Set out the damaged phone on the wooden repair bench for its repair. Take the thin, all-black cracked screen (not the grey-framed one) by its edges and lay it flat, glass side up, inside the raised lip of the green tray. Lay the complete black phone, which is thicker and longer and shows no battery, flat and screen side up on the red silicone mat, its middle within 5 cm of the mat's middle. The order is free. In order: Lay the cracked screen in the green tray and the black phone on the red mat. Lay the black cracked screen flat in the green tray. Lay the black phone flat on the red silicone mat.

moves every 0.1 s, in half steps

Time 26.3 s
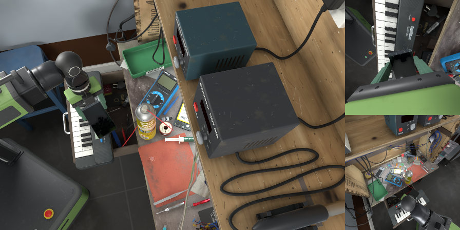C568 R440743348508599486582502557073e415677343

R504500518502482501500
R514500534503466499500
R521500550503452497500
R526500566504438495500
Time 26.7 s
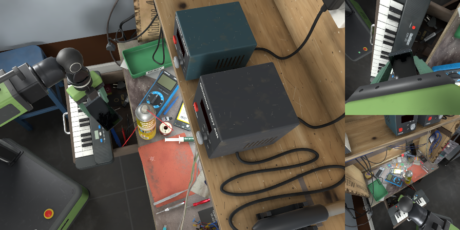C568 R443743354511599489568500573073e415677346

R525500576504430495500
R523498582504426495500
R524498584503424492500
R527498581500424494500
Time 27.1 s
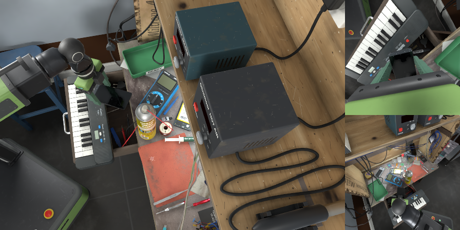C568 R446743367517598496535498594073e416677353

R530498584499424496500
R538500587497426501500
R545502585496428507500
R556506576495438515500
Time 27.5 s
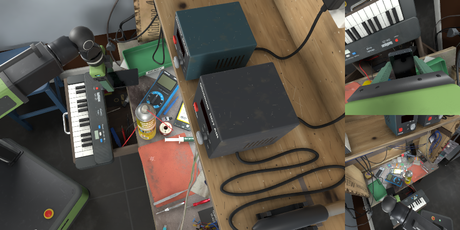C568 R454743383516599502485500599073e423677364

R566506561493452521500
R572506550493464525500
R578502544494472523500
R581500541497482516500
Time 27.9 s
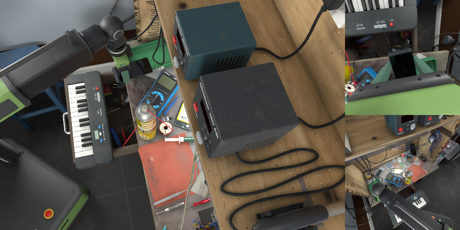C568 R465744392503600500465500594073e443677375

R578500537499490508500
R562500528
R542500519
R522500510
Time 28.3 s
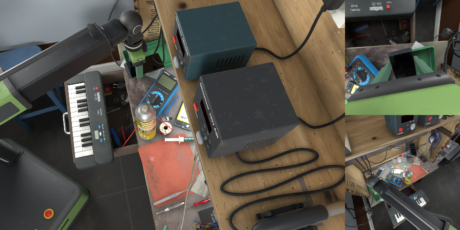C568 R476744397499600500461499592073e457677381

hold
hold
hold
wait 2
R502500507
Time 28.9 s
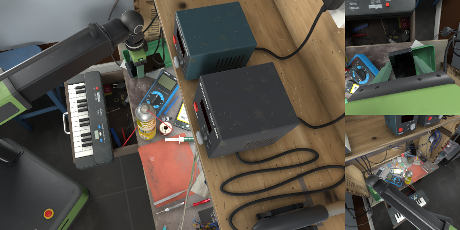C568 R477744398499600500461499592073e458677382

R502500530
R501500564
R500500580
R501500566
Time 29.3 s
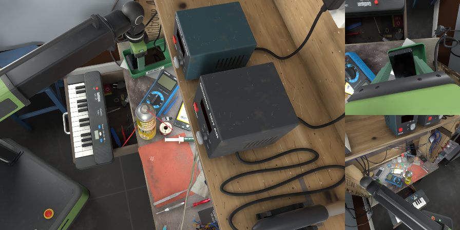C568 R477744408499600500461500592073e459677390

R500500536
R500500513
hold
hold
hold
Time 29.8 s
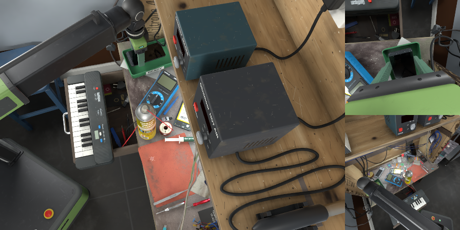C568 R477744411499600501461499592073e459677394

R502510501e501510503
R502526501e501526503
R500544500e501542503
R500554500e501552503
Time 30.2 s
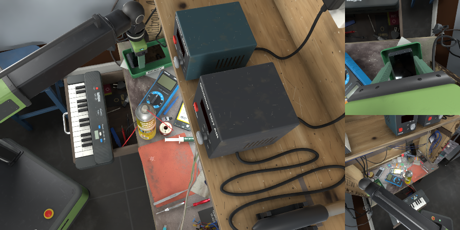C568 R477748411499600501461499592073e459680393

R500554500e501554503
R502544501e504544506
R503528499e506526508
hold
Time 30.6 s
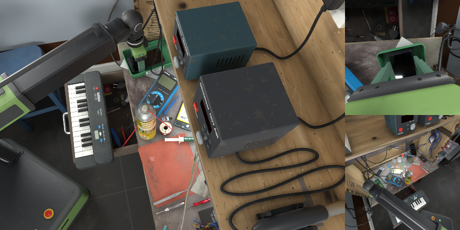C568 R477755411501600504460497592073e458688392

hold
hold
hold
hold
